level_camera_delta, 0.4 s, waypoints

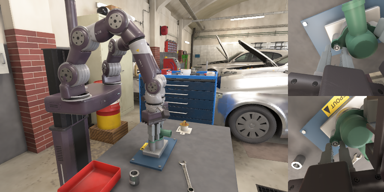R 36 337 655, -1 100 0, 81 0 59, 17. L 61 336 756, 1 100 0, -81 1 -59, 22. Base. Camera 433, 0 23 97, 100 2 0

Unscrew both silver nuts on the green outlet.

R499500500500505499510 L501501500499504500505 B500500500
